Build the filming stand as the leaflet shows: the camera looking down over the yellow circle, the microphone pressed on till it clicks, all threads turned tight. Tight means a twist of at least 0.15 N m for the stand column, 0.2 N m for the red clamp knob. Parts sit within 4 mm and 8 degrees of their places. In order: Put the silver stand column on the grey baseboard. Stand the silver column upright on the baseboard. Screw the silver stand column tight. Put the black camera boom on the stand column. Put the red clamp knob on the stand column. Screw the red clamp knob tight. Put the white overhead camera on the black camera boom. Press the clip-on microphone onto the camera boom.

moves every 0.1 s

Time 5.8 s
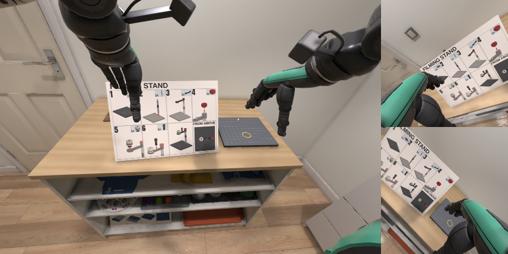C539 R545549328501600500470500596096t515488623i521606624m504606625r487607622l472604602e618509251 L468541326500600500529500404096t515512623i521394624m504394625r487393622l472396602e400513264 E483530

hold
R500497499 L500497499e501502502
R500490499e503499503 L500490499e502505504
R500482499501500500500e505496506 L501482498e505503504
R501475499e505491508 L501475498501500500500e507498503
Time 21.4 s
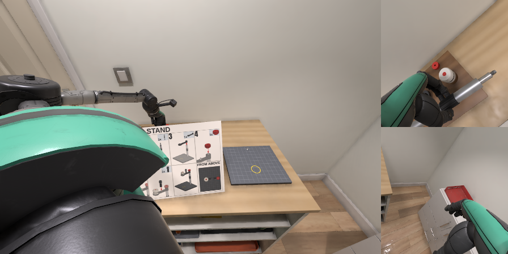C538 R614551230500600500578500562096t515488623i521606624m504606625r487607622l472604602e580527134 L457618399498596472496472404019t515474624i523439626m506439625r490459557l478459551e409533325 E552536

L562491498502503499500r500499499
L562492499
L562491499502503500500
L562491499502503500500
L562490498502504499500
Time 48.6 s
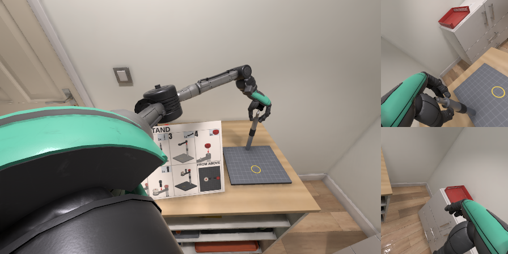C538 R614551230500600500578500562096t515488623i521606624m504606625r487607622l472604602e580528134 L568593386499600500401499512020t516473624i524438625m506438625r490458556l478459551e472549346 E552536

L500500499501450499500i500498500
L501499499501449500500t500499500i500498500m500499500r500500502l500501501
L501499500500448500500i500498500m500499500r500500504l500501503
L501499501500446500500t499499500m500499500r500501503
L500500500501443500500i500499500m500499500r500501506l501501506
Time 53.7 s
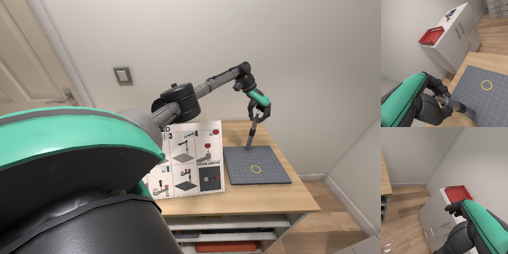C538 R614551230500600500578500562096t515488623i521606624m504606625r487607622l472604602e580528134 L567593386501600500412501548014t516467624i523438625m506439625r490457556l478458551e487547343 E552536

L500499500500501500500t498483494m500507497
L501499500500503500500t499492498i500504499m500504499
Lt501500500i500499500m500501500
L501499501500490501500t500501500m500499500
L500499500500475502500t500501500i499498500m500498500e463506512
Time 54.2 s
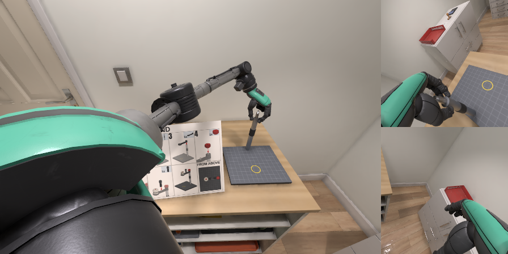C538 R614551230500600500578500562096t515488623i521606624m504606625r487607622l472604602e580528134 L567593386500600500409500541018t517470625i524437625m506438625r490457556l478458551e487547343 E552536

Re499497500 L499500500500462501500t499501500i500498500m500497500
L499500499500454500500t499502500i500497500m500497500
L500500498501450500500t500502499
L501499498501450499500i500499500r500501501l500501501
L502499499501450499500t500501500r500501502
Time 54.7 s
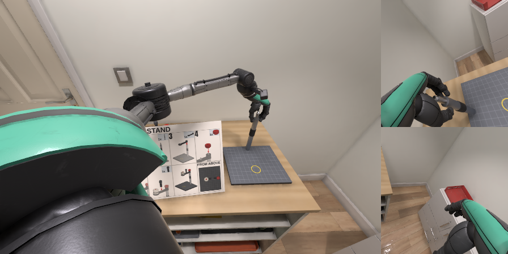C538 R614551230500600500578500562096t515488623i521606624m504606625r487607622l472604602e580527134 L567593386499600500407499463023t516472624i524434625m506435625r490457556l478459551e467548347 E552536

L502499500500448500500t499501500m500499500r500502506l500501504
L502499500500446500500r500501504
L501499500501443500500r500501506l501501506
L500499500501441501500r500501505
L501499500501440501500r500502503l501501504
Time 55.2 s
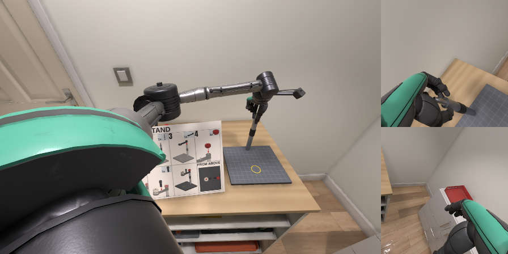C538 R614551230501600500578500562096t515488623i521606624m504606625r487607622l472604602e580527134 L568593386500600499477499403024t515473624i524434625m506434625r490460565l479461558e475548346 E552536

L501499500500440501500r500500502l500500502
L500500499500442501500r500500501l500500501
L500500499500444502500e562494472
L500500498500452502500
L500499498500462502500
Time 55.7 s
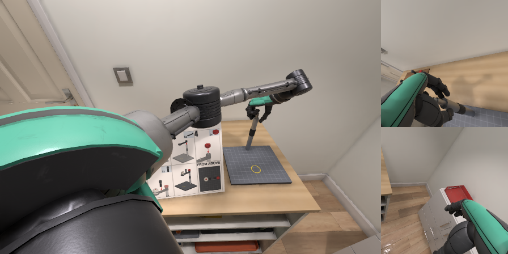C538 R614551230501600500578500562096t515488623i521606624m504606625r487607622l472604602e580528134 L568593386501600500564500423024t515473624i524434625m506434625r490460566l479461559e502546336 E552536

L499500498500472501500
L498500498500483501500
hold
L499500499
hold
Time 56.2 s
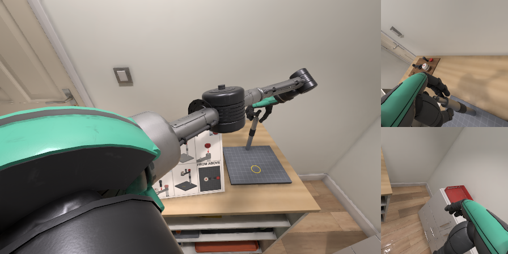C538 R614551230500600500578500562096t515488623i521606624m504606625r487607622l472604602e580528134 L568593386500600500579500438024t515473624i524434625m506434625r490460566l479461559e514543327 E552536

hold
L500500500500501500500t500496500i500505500m500504500
L500500500500502500500
L499500500500502500500t500496500i500505500m501505500
L500500500500503500500t500497500i500505500m501500500
L500500500499504500500i500502499m500501499
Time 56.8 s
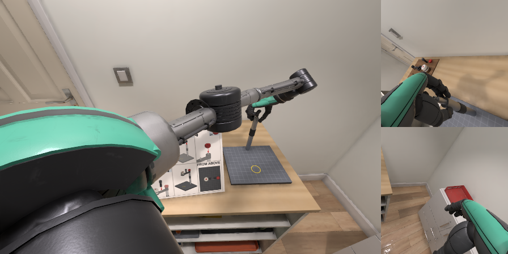C538 R614551230500600500578500562096t515488623i521606624m504606625r487607622l472604602e580528134 L568593386500600500577501436017t515470624i524438626m506437626r490460566l479461559e512544328 E552536

L500500500499506500500t501491497i499504498m499505498r500500498l500500498
L500500500500516500500t501485495i499506497m499508497r500500497
L500500500500529499500t501489496i499506498m500506498l501500497e458508530
L499499500500543499500t500490497m500506498r500500497
L499499500499552499500t500488496i499507498m500507497r500500497l501499498
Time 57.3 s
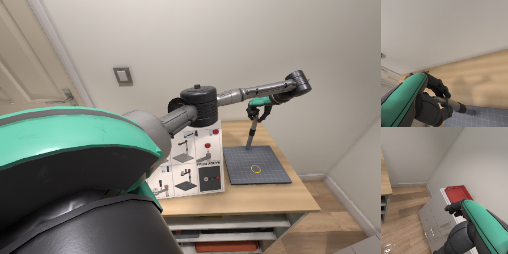C538 R614551230500600500578500562096t515488623i521606624m504606625r487607622l472604602e580528134 L568593386500600500547500412014t516468624i524440625m506438625r490460562l479461556e497547339 E552536

L499499500499557500500t500485495r500500497l500500498
L499499500499558499500t500483495i498508498m500508497r500500497l500500498e442501518
L499499500500558499500l500500498
L499499501500558499500r500499497l500499498
L499500501499557499500l500499498e465497505
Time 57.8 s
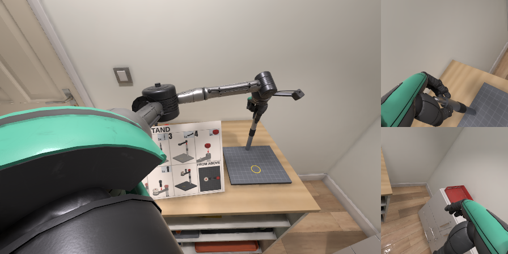C538 R614551230500600500578500562096t515488623i521606624m504606625r487607622l472604602e580528134 L567593385499600500460500408014t516468624i523440625m506438625r491460559l479460553e471548347 E552536

Re499497500 L499500501499556499500
L499500502499553499500r499499499l500499499
L499500502499551498500
L500500502499551498500
L500500502499551499500t499484494r500498499l500499499
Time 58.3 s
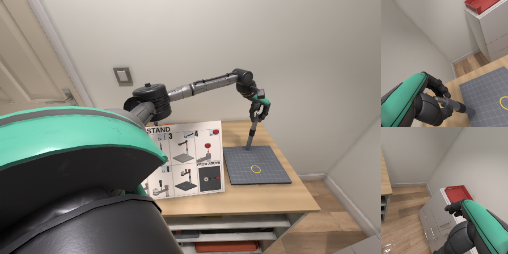C538 R614551230500600500578500562096t515488623i521606624m504606625r487607622l472604602e580527134 L567593386499600500401499486013t517467624i523439625m506439625r490459556l478459551e468548347 E552536

L500500501499548499500
L500500502499543499500
L501500501499534499500
L501499500500519499500t497485495
hold
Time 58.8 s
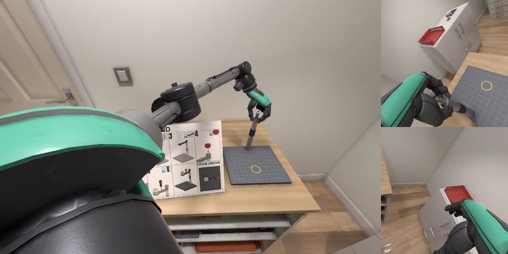C538 R614551230500600500578500562096t515488623i521606624m504606625r487607622l472604602e580527134 L567593386500600500412501548013t517468624i523440625m506439625r490457556l478458551e488547343 E552536

hold
hold
L500500501500502500500t498486496i499507498m500506498
Lt499494498i500503499m500503499
L501500501500490501500t500501500i500499500m500499500
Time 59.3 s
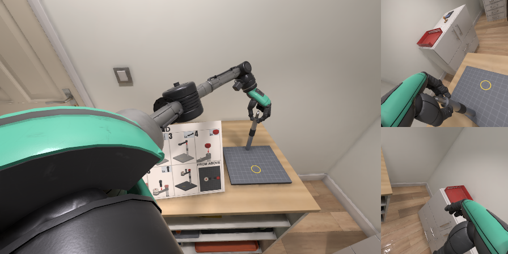C538 R614551230500600500578500562096t515488623i521606624m504606625r487607622l472604602e580527134 L567593386501600500414501551014t516468624i524440625m506438625r490457556l478458551e489546343 E552536

L501500501500475502500t500501500
L500500501501462501500t500501500i499498500m500498500e450507513
L500500500501454500500t500501500i500498500m500498500
L500500499500450499500t500502500i500498500m500497500
L501499499500449499500t500501500m500498500
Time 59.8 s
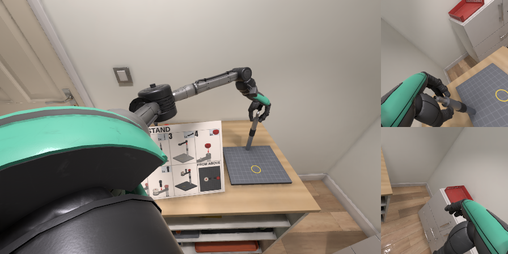C538 R614551230500600500578500562096t515488623i521606624m504606625r487607622l472604602e580528134 L567593386499600500401499488020t516471624i524436626m506436625r490457556l478458551e469548347 E552536

L502499499500449500500
L502499500501448500500i500498500r500501502l500501501
L501499501501446500500t499500500m500499500r500503503l501503503
L500499501501443500500r500503503
L501499500501441500500r500501502l501501502
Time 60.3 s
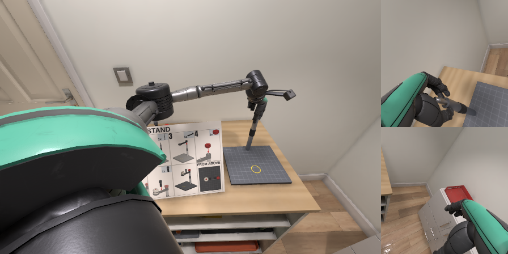C538 R614551230500600500578500562096t515488623i521606624m504606625r487607622l472604602e580528134 L568593386500600499440499420023t516472624i524434626m506434625r490459558l478460553e470548347 E552536

L501500500501440501500r500500502l500500501
L501500500500439501500l500500501e557499485
Re499497500 L500499499500441502500l500500501
L500499499500444502500t501499500r500499501
L500499499500453502500l500499501
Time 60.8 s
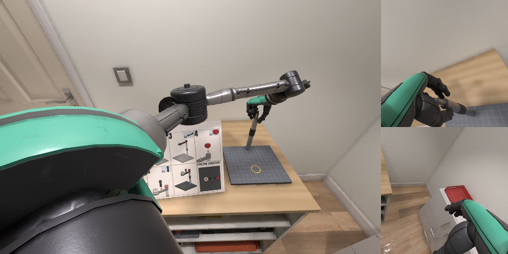C538 R614551230500600499578500562096t515488623i521606624m504606625r487607622l472604602e580527134 L568593387501600500546499411024t515472624i524434626m506434625r490459561l478461555e497547339 E552536

L499501498500463502500
L499500498500472501500r500500501
L499500497500482501500r500501502l501500501
Lt500501500r500500502l500500502
Lt499501500r500500502
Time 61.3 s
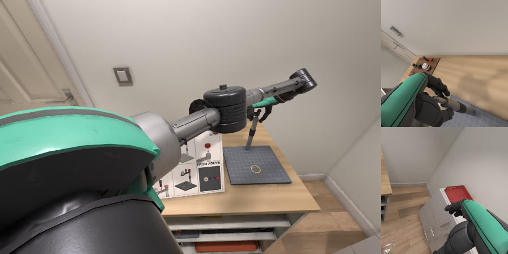C538 R614551230500600500578500562096t515488623i521606624m504606625r487607622l472604602e579527134 L568593386500600500579500439023t516472624i524434626m506434625r490459563l478460556e515543326 E552536

L499499500500500500500r500500502l500500502
Lr500500502
L500500500
Lr500501501
Ll500501501
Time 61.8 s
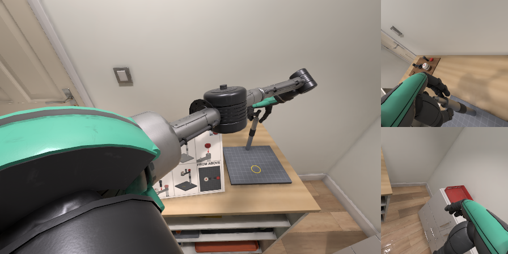C538 R614551230500600500578500562096t515488623i521606624m504606625r487607622l472604602e580527134 L568593386500600500579500439024t515473624i524434626m506434625r490459565l478460558e515543326 E552536

Lt500495500i500505500m500504500l501501501
L500500500500501500500i500506500
L500500500500502500500t500495500i500506500m500504500
L499500500500503500500t500501500i500506500m501500500
L499500500500503500500t500494498i499503499m500502499
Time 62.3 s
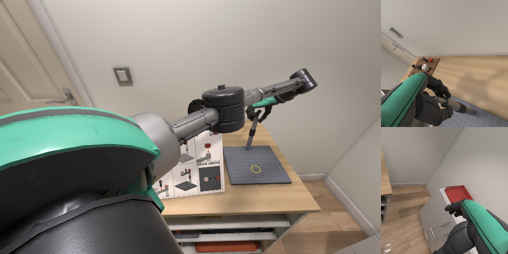C538 R614551230500600500578500562096t515488623i521606624m504606625r487607622l472604602e580527134 L568593386499600500578500437017t515470625i524439626m506437625r490460566l479461559e513544327 E552536

L500500500500504500500t501487496i499506498m500505498r500500498l500500498
L500500500500509500500t501484495i499506497m500506497r500500497
L500499501500520500500t501487496m500505498r500500497l501500497
L500499501499533500500m500506498r500500497
L499499501499546499500t501485496i498507498m500507498r500500497l501499498e445506533
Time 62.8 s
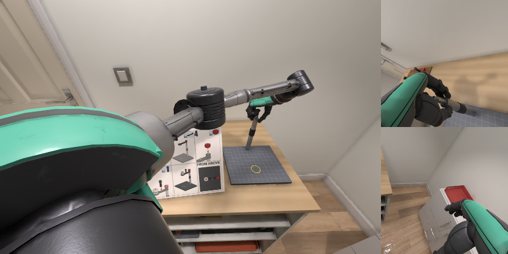C538 R614551230500600500578500562096t515488623i521606624m504606625r487607622l472604602e579527134 L568593386499600500563501423015t515468624i524440625m506438625r490460563l479461557e502547336 E552536

L499499501499554499500t501483495i498508497m500508497r500500497l500500498
L499499500500558499500t502481494r500500497l500500498
L500499500500558499500r500500497l500500498e445499517
L500500501499558499500l500499498
L500500501499558500500t500481493r499499498l500499498
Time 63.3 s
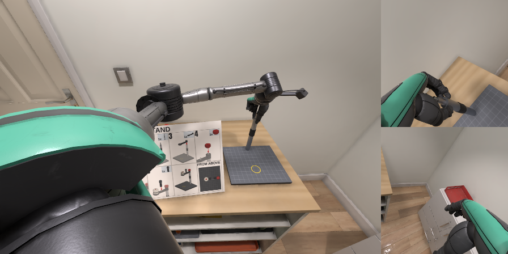C538 R614551230500600500578500562096t515488623i521606624m504606625r487607622l472604602e580528134 L568593386499600500465500406014t516468624i523440625m506439625r491460558l479460553e475548347 E552536

L500500501499557499500
L500500501499555499500
L500499501499553498500t499482494r500498499l500499499
L500499501499551498500
L500499502499551498500
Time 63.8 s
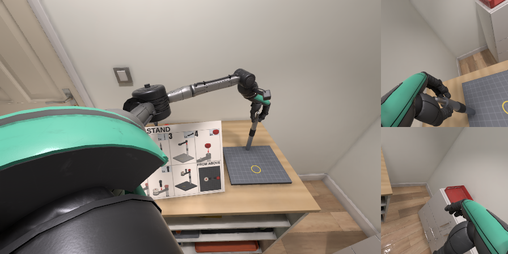C538 R614551230500600500578500562096t515488623i521606624m504606625r487607622l472604602e580528134 L567593385499600500404499474014t516468624i524440625m506438625r490458556l478459551e467549347 E552536

L501499502500551499500
L501499501500547499500
L501500501499541499500
L501499500499529499500
L501499500499514499500
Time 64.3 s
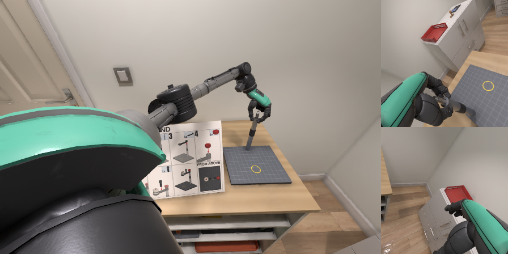C538 R614551230501600500578500562096t515488623i521606624m504606625r487607622l472604602e580528134 L567593386500600500411500545014t516468624i524440625m506438625r490458556l478458551e486548343 E552536

hold
L501499500500501500500
hold
hold
L502499500500502500500t498487496i499506498m500505498r500499500
